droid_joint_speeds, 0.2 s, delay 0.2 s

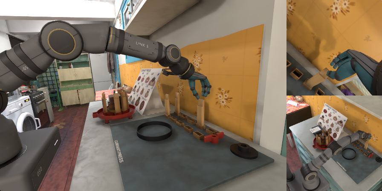R joints 8 54 17 53 -25 25 14, 742 16 151, 23 0 -97, 97 0 23, 17, tips 13 24 104, 18 54 105, 4 54 105. Torso joints 562. Base. Camera 356 -433 282, 29 93 -20, 95 -31 -8

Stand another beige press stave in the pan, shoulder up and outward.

[-0.02, 0.04, -0.04, 0.02, -0.01, -0.06, 0.03, 0.79, 0.000, 0.000, 0.000, 0.000, 0.000, 0.000, 0.000, 0.000, 0.000, 0.000, 0.000, 0.000, 0.00]
